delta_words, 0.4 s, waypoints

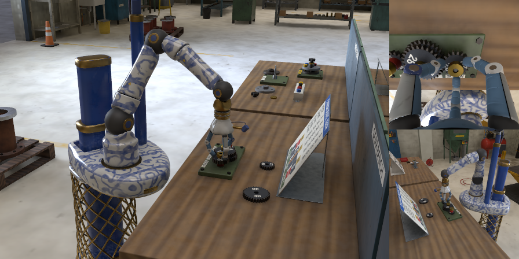R 110 715 1551, 0 100 1, -73 1 -68, 41, tips 0 -27 146, 27 12 146, -22 19 146. Base. Camera 1648, 0 37 93, 100 -1 0

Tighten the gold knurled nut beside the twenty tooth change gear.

R left 4 up 38 away 1 tipright 1 open 31t500481501i513511500m482505501 B500500500
